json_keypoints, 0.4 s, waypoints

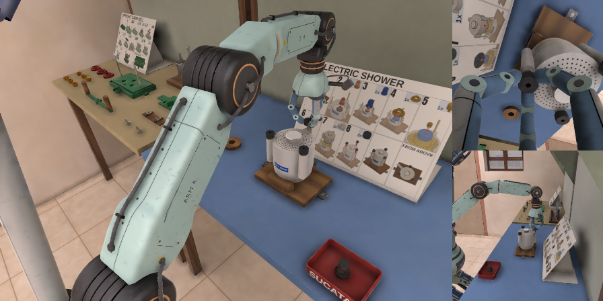R 596 9 185, -1 0 -100, -97 24 1, 19, tips 0 -16 145, 16 9 146, -16 9 145. Camera -94 -310 658, 58 55 -60, 62 -77 -11
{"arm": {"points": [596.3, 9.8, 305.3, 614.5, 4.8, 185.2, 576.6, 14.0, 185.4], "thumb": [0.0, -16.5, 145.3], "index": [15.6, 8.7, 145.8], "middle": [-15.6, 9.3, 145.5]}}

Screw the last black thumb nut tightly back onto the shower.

{"arm": {"points": [596.1, 9.7, 302.2, 607.3, 6.6, 182.2, 583.8, 12.4, 182.3], "thumb": [0.0, 0.1, 136.1], "index": [-6.6, -3.8, 131.4], "middle": [6.4, -3.4, 132.0]}}
